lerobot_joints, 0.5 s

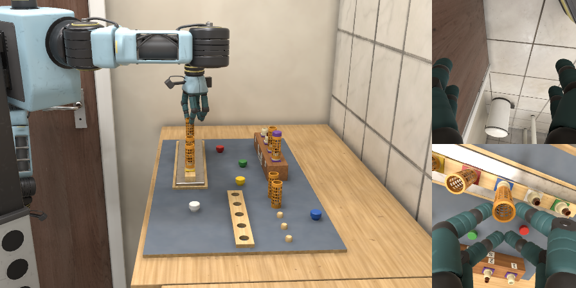R joints 90 53 -97 110 88 -83 -8, 450 -197 1056, 1 1 -100, 42 91 1, 21, tips 19 -18 130, 19 19 131, -19 8 127, -19 -8 127. L joints 23 32 -128 63 -156 39 -31, 73 338 585, -11 29 -95, -68 -72 -14, 112, tips 19 66 131, 19 -66 131, -19 -66 131, -19 66 131. Torso joints 826. Base. Camera -516 -1171 1463, 69 64 -34, 68 -74 0
{"right_j1.pos": 90.4, "right_j2.pos": 52.7, "right_j3.pos": -97.0, "right_j4.pos": 109.7, "right_j5.pos": 87.8, "right_j6.pos": -83.0, "right_j7.pos": -8.1, "right_grip.pos": 19, "right_thumb_x.pos": 18.8, "right_thumb_y.pos": -18.3, "right_thumb_z.pos": 130.3, "right_index_x.pos": 18.6, "right_index_y.pos": 18.6, "right_index_z.pos": 130.9, "right_middle_x.pos": -18.6, "right_middle_y.pos": 7.6, "right_middle_z.pos": 126.9, "right_ring_x.pos": -18.6, "right_ring_y.pos": -7.7, "right_ring_z.pos": 126.8, "left_j1.pos": 22.8, "left_j2.pos": 31.6, "left_j3.pos": -128.1, "left_j4.pos": 63.1, "left_j5.pos": -156.0, "left_j6.pos": 38.6, "left_j7.pos": -31.0, "left_grip.pos": 100, "left_thumb_x.pos": 18.6, "left_thumb_y.pos": 66.1, "left_thumb_z.pos": 131.0, "left_index_x.pos": 18.6, "left_index_y.pos": -66.1, "left_index_z.pos": 131.0, "left_middle_x.pos": -18.6, "left_middle_y.pos": -66.1, "left_middle_z.pos": 131.0, "left_ring_x.pos": -18.6, "left_ring_y.pos": 66.1, "left_ring_z.pos": 131.0, "t1.pos": 826.4, "forward.pos": 0.0, "left.pos": 0.0, "turn_left.pos": 0.0}

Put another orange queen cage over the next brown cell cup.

{"right_j1.pos": 87.2, "right_j2.pos": 52.3, "right_j3.pos": -98.5, "right_j4.pos": 108.9, "right_j5.pos": 84.7, "right_j6.pos": -79.8, "right_j7.pos": -8.0, "right_grip.pos": 6, "right_thumb_x.pos": 18.8, "right_thumb_y.pos": -10.5, "right_thumb_z.pos": 128.0, "right_index_x.pos": 18.6, "right_index_y.pos": 6.8, "right_index_z.pos": 126.3, "right_middle_x.pos": -18.6, "right_middle_y.pos": 7.3, "right_middle_z.pos": 126.7, "right_ring_x.pos": -18.6, "right_ring_y.pos": -7.4, "right_ring_z.pos": 126.6, "left_j1.pos": 22.8, "left_j2.pos": 31.6, "left_j3.pos": -128.1, "left_j4.pos": 63.1, "left_j5.pos": -156.0, "left_j6.pos": 38.6, "left_j7.pos": -31.0, "left_grip.pos": 100, "left_thumb_x.pos": 18.6, "left_thumb_y.pos": 66.1, "left_thumb_z.pos": 131.0, "left_index_x.pos": 18.6, "left_index_y.pos": -66.1, "left_index_z.pos": 131.0, "left_middle_x.pos": -18.6, "left_middle_y.pos": -66.1, "left_middle_z.pos": 131.0, "left_ring_x.pos": -18.6, "left_ring_y.pos": 66.1, "left_ring_z.pos": 131.0, "t1.pos": 826.4, "forward.pos": 0.0, "left.pos": 0.0, "turn_left.pos": 0.0}
